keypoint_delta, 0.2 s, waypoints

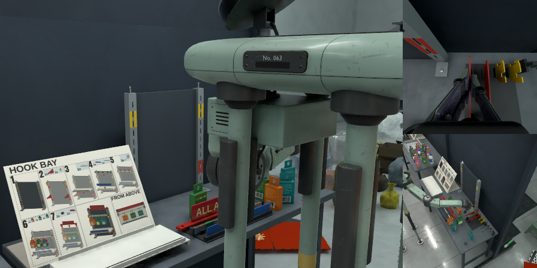R 115 483 1696, -36 85 39, 73 -1 68, 3. Base. Camera 575, 0 19 98, 100 0 0

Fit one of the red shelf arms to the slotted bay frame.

R501462467503500502496500496 B500500500
